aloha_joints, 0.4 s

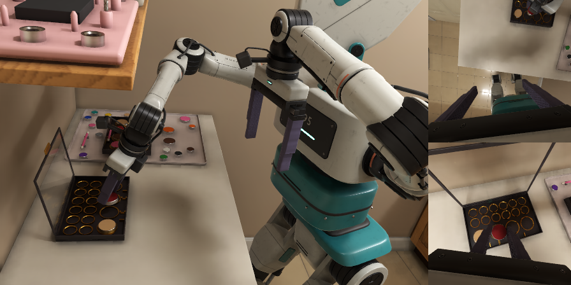R joints 105 19 -112 81 -96 80 100, 594 -151 71, 30 -24 -92, -62 -78 1, 42. L joints 126 25 -79 109 -50 101 -89, 291 64 293, 0 0 -100, 0 -100 0, 128. Torso joints 302. Base. Camera 713 643 683, -40 -78 -49, -91 40 11
[2.200, 0.440, -1.387, 1.905, -0.871, 1.771, -1.549, 1.00, 1.825, 0.329, -1.948, 1.406, -1.677, 1.392, 1.753, 0.33, 0.302, 0.000, 0.000, 0.000]

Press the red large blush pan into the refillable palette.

[2.200, 0.442, -1.387, 1.906, -0.871, 1.770, -1.549, 1.00, 1.782, 0.312, -1.965, 1.392, -1.716, 1.352, 1.771, 0.25, 0.302, 0.000, 0.000, 0.000]
